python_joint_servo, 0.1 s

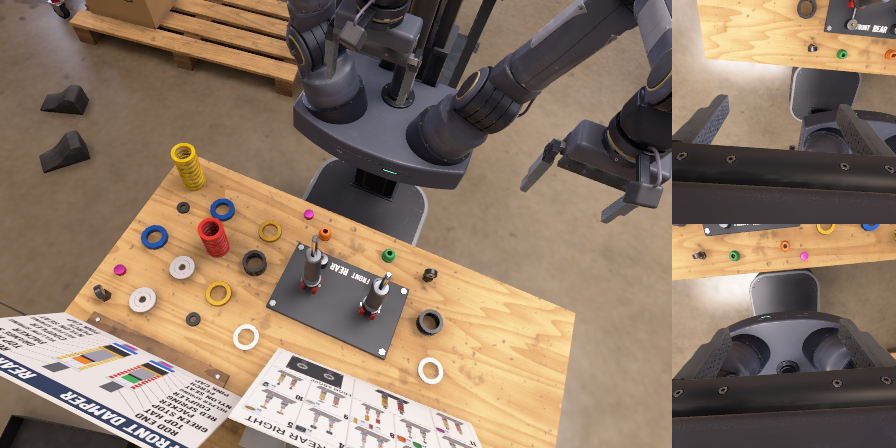R joints -56 15 -6 79 -11 101 49, 308 -13 435, 0 0 -100, 0 -100 0, 110. L joints 1 1 3 78 -20 102 -2, 370 327 424, 0 0 -100, 0 -100 0, 110. Torso joints 475. Base. Camera 799 99 916, -45 -11 -89, -39 92 8
right.servo_j([-0.985, 0.259, -0.111, 1.387, -0.197, 1.768, 0.861])
right.gripper.move(0.110)
left.servo_j([0.009, 0.011, 0.052, 1.354, -0.358, 1.781, -0.030])
left.gripper.move(0.110)
torso.move(0.475)
base.move(0.000, 0.000, 0.000)

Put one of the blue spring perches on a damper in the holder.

right.servo_j([-0.983, 0.259, -0.111, 1.389, -0.197, 1.764, 0.860])
left.servo_j([0.058, 0.011, 0.104, 1.359, -0.358, 1.777, -0.027])
torso.move(0.449)
